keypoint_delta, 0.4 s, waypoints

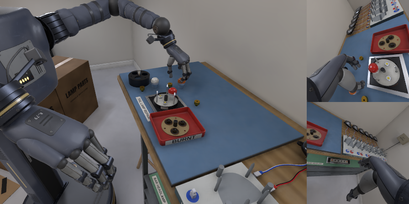R -133 289 195, 0 100 0, 98 0 -18, 96, tips 15 -12 123, 21 106 124, 4 106 125, -13 107 122, -28 104 102. L 108 378 704, -1 100 0, -81 -1 59, 44, tips 15 -17 124, 24 -76 125, 7 -76 125, -10 -40 65, -22 -39 59. Base. Camera 497, 1 59 81, 100 -1 0

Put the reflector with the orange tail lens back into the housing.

R500500500 L531506561522500525480499478t500500500i500500500m500500500r500500501l501500500
